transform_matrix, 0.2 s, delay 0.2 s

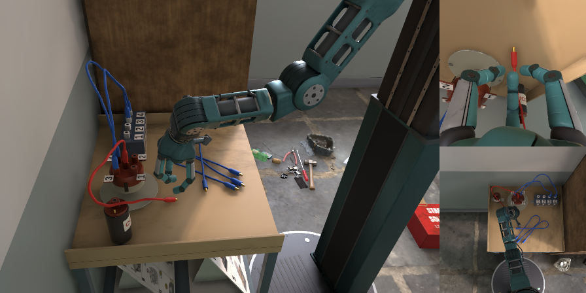R 568 -13 71, 24 10 -96, 12 98 13, 24, tips 0 -24 152, 20 12 152, 12 -7 130. Base. Camera 659 632 705, -26 -74 -62, -96 29 5
matrix: -0.962 0.119 0.245 0.568 0.146 0.985 0.095 -0.013 -0.230 0.127 -0.965 0.071; gripper: 0.024; thumb: 0.000 -0.024 0.152; index: 0.020 0.012 0.152; middle: 0.012 -0.007 0.130
base: 0.000 0.000 0.000

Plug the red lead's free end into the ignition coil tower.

matrix: -0.969 0.093 0.228 0.571 0.119 0.987 0.103 -0.009 -0.216 0.127 -0.968 0.046; gripper: 0.023; index: 0.021 0.012 0.152; middle: 0.011 -0.007 0.130
